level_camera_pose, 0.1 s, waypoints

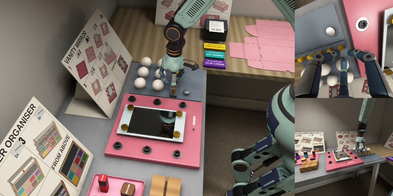R 103 765 904, 0 100 0, -84 0 -54, 23, tips 0 -19 147, 17 9 146, -17 10 147. Base. Camera 841, 0 68 73, 100 -1 0
R526691476500600500416500446023t500500500i500500500m500500500 B500500500

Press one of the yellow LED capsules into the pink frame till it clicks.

R528693477500600500426500433023m499500500
